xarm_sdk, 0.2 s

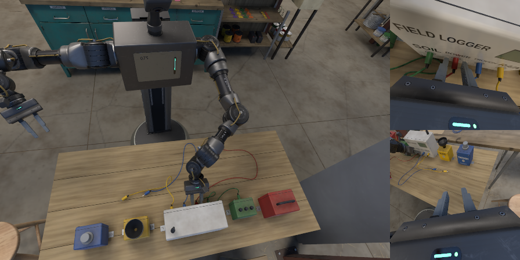R 368 -500 308, 66 38 -64, 50 -87 -1, 30. L 725 77 55, 64 -5 -76, -7 -100 0, 31. Camera 872 -90 1020, -48 23 -85, 25 96 12
right.set_servo_cartesian([367.9, -499.8, 307.8, -179.5, -50.0, 29.4])
right.set_gripper_position(236)
left.set_servo_cartesian([724.9, 77.4, 55.0, 179.7, -40.2, -3.8])
left.set_gripper_position(236)

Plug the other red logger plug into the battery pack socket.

left.set_servo_cartesian([719.9, 79.3, 58.8, 179.8, -40.2, -3.8])
